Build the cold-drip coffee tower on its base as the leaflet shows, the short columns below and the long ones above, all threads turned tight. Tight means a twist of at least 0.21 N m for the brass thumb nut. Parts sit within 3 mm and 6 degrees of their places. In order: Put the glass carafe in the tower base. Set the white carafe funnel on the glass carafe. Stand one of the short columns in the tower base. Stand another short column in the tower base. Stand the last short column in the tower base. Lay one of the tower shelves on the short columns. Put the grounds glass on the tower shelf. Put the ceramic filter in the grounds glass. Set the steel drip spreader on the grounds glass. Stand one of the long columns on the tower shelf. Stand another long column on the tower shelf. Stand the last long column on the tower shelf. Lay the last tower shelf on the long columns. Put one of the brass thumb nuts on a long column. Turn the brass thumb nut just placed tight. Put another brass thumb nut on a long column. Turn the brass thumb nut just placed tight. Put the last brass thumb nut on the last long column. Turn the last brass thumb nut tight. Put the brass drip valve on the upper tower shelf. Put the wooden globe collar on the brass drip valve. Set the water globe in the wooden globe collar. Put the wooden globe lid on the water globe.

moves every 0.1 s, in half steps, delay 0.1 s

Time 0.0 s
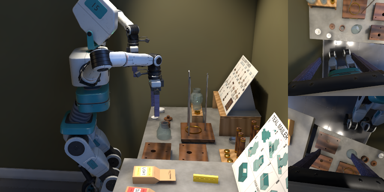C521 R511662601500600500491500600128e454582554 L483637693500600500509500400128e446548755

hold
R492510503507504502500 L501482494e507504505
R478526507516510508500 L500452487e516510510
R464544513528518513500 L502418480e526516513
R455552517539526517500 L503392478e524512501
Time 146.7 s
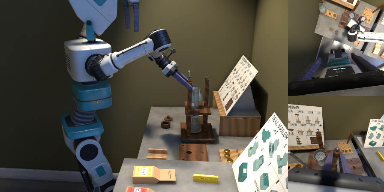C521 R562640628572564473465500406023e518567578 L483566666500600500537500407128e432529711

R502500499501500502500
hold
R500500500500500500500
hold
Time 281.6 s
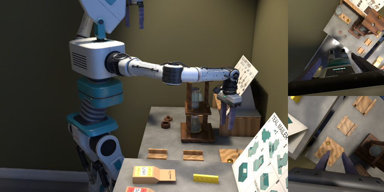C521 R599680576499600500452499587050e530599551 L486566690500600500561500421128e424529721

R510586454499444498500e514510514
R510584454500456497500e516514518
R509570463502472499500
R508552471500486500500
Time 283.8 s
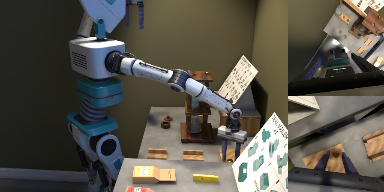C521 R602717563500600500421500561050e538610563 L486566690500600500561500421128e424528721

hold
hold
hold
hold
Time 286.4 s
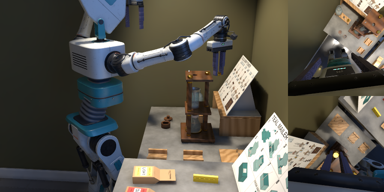C521 R591618624501600500415500448027e541576574 L486566690500600500561500421128e424529721

R428490603501458502500
R425498602501458502500e508484539
R426500599501464502500e507480545
R426500597501472502500e508484549
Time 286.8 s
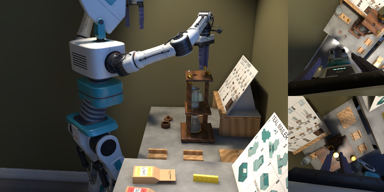C521 R575617646501600499435500424027e542572583 L486566690500600500561500421128e424529720

R436504586501482502500e507488548
R450508570501490502500e504490540
R468518543
R482526522
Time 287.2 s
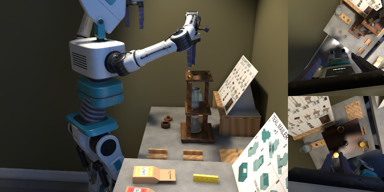C521 R564619661500600499442499419027e544570592 L486566690500600500561500421128e424529721

R493518508
R500506503
hold
hold
hold
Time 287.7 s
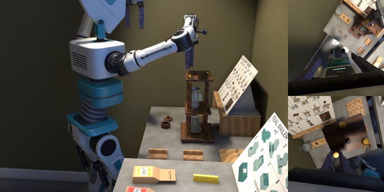C521 R563621662500600500442500419027e544571592 L486566690500600500561500421128e424529721

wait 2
R500502500
R502504499
R502508499
R502508499
R500510500
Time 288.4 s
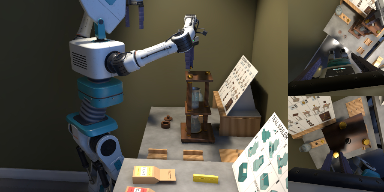C521 R564623662500600500442500419027e544572592 L486566690500600500561500421128e424529721

R500510500
R500510500
R500510500
R500508500
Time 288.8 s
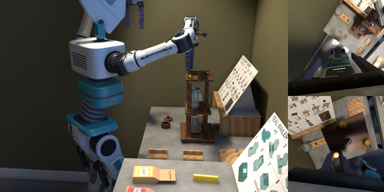C521 R564625662500600500442500419027e545573591 L486566690500600500561500421128e424529721

hold
hold
R500504500500548500500
R500504500500596500500e495490497
R500504500500612500500
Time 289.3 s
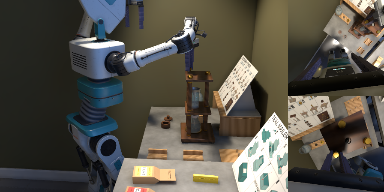C521 R564625662500600500424500435027e544572591 L486566690500600500561500421128e424529721

R500504500500614500500
R500504500500614500500e495486497
R500504500500614500500
R500504500500614500500
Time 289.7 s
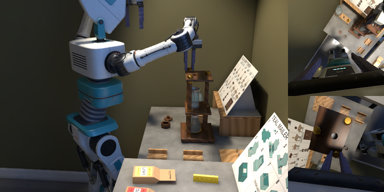C521 R563625662500600500401500514027e543569591 L486566690500600500561500421128e424529721

R500504500500614500500e493486501
R500504500500614500500
R500504500500614500500
R500504500500614500500e493484501
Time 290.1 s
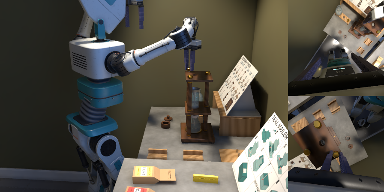C521 R563625662500600500446500584027e542567591 L485566690500600500561500421128e424529721

R500504500500614500500
R500504500500614500500e491482502
R500504500500614500500
R500504500500614500500
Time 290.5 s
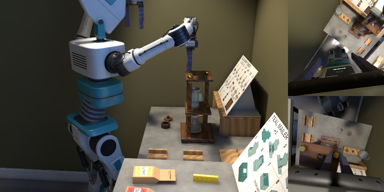C521 R563625662500600500528500596027e540563591 L486566690500600500561500421128e424529721

R500504500501614502500e491482502
R500504500501614502500
R500504500500606500512
R500504500500566500500
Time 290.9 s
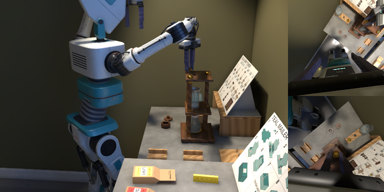C521 R563625662500600500590500543027e538560592 L485566690500600500561500421128e424529721

hold
hold
hold
R500500500500500500500
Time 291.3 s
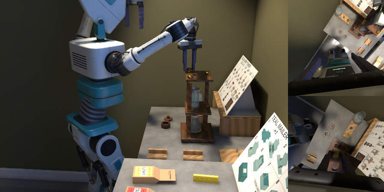C521 R563626662500600500597500525039e538560591 L486566690500600500561500421128e424529721

R500498500500492500500
R500500500500454500500e501502502
R500500500500414500500
R500500500500394500500
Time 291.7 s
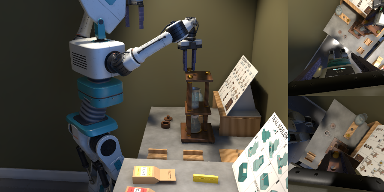C521 R563626662500600500589500547039e539561591 L486566690500600500561500421128e424529721

R500500500500390500500e509514498
R500500500500390500500
R500500500500390500500
R500500500500392500500e507514499
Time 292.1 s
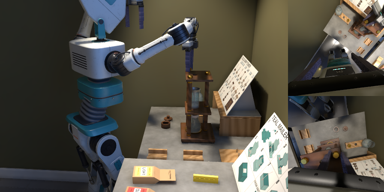C521 R563626662500600500526500597039e541565591 L486566690500600500561500421128e424529721

R500500500500392500500
R500500500499390498500
R500502500499390498500e506512501
R502502499500392500500
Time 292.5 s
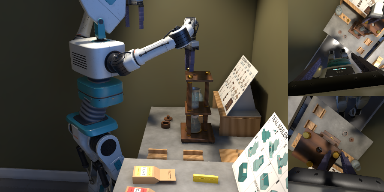C521 R563626662500600500447500585039e542568591 L486566690500600500561500421128e424529721

R500500500500392500500e504512499
R500500500500390500500
R500498500500390500500e504510502
R500500500500392500500
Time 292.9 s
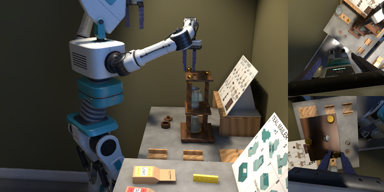C521 R564626662500600500402500518039e543570591 L486566690500600500561500421128e424529721

R500500500500390500500e504508502
R500500500500390500500
R500500500499392498500
R500502500500392500500e503510500
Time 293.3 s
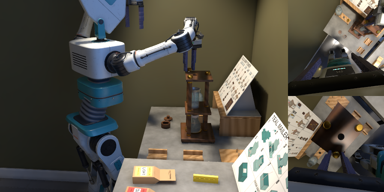C521 R564626662500600500420500440039e545573591 L486566690500600500561500421128e424529721

R500500500500390500500
R500500500502390499500
R500500500500398500477e503506500
R500500500500436500500
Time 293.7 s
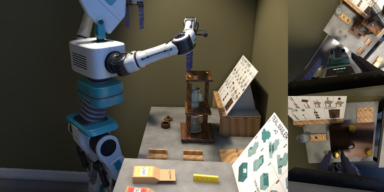C521 R563626662500600500489500401039e545575591 L486566690500600500561500421128e424529721

hold
hold
R500500500500500500500
hold
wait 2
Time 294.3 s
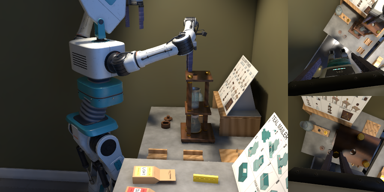C521 R564626662500600500508500400027e545575591 L486566690500600500561500421128e424529721

R500500500500546500500
R500502500500592500500
R500502500500608500500e496488498
R500502500500610500500
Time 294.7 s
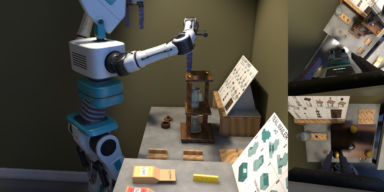C521 R564626662500600500455500411027e545574591 L486566690500600500561500421128e424529721

R500502500500610500500
R500502500500610500500e494488499
R500502500500610500500
R500502500500608500500
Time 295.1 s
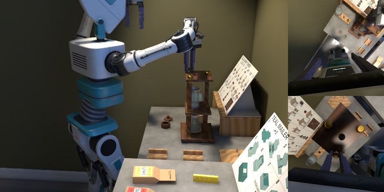C521 R564626662500600500404500473027e544571591 L486566690500600500561500421128e424529721

R500502500500608500500e494486499
R500502500500610500500
R500502500500610500500
R500502500500610500500e494486499
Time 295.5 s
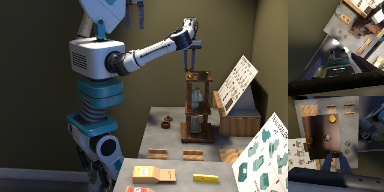C521 R563626662500600500414500552027e543569591 L486566690500600500561500421128e424529721

R500502500500610500500
R500502500500610500500
R500502500500608500500e493486501
R500502500500608500500
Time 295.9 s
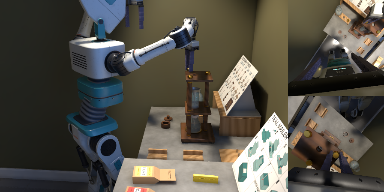C521 R563626662500600500480500598027e542566591 L486566690500600500561500421128e424529721

R500502500500610500500e491484502
R500502500500610500500
R500502500500610500500e491484502
R500502500500610500500
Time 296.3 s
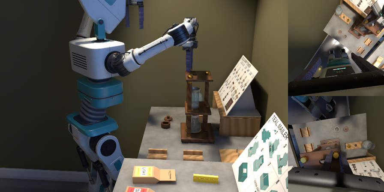C521 R563626662500600500559500581027e540562591 L486566690500600500561500421128e424529721

R500502500500608500500e491482502
R500502500500602500512
R500502500500564500500
R500502500500522500500
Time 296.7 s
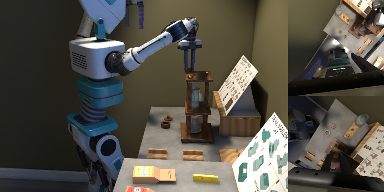C521 R563626662500600500597500526035e538560592 L486566690500600500561500421128e424529721

hold
R500498500500492500500
R500498500500454500500
R500500500500414500500e506510498
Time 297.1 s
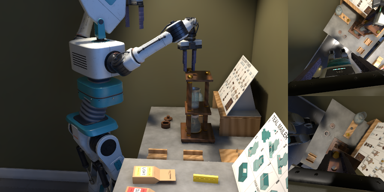C521 R563626662500600500592500538039e539560592 L486566690500600500561500421128e424529721

R500500500500394500500
R500500500500390500500
R500500500500390500500e507516499
R502500499500390500500
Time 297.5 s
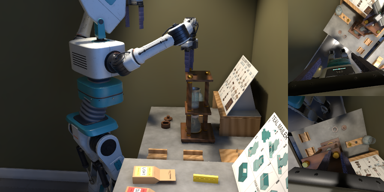C521 R563626662500600500536500593039e541564591 L486566690500600500561500421128e424529721

R500500500500390500500e507514499
R500500500500392500500
R500500500500392500500e506510501
R500500500500390500500
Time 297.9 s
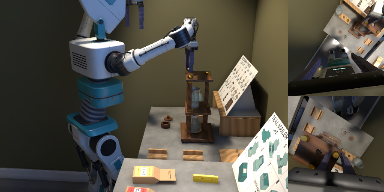C521 R563626662500600500456500590039e542567591 L486566690500600500561500421128e424529721

R500500500500390500500
R502502499500392500500e506512501
R502500499500392500500
R500500500499390498500
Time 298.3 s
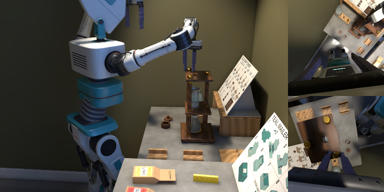C521 R564626662500600500404500529039e543570591 L486566690500600500561500421128e424529721

R500500500499390498500e504510502
R500500500500390500500
R500500500500392500500e503508500
R500502500500392500500
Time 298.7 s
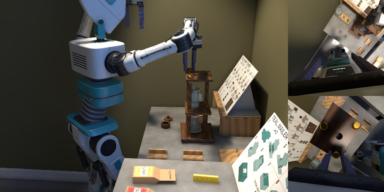C521 R564626662500600500414500449039e544572591 L486566690500600500561500421128e424529721

R501500502500390500500
R500500500500390500500e503508500
R500500500500390500500
R500500500500398500500
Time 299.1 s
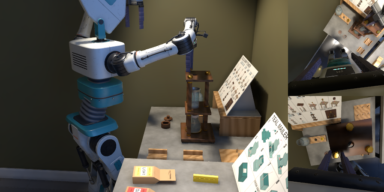C521 R564626662500600500480500402039e545575591 L486566690500600500561500421128e424529721

R500500500500438500500
R500500500500478500500
hold
R500500500500500500477
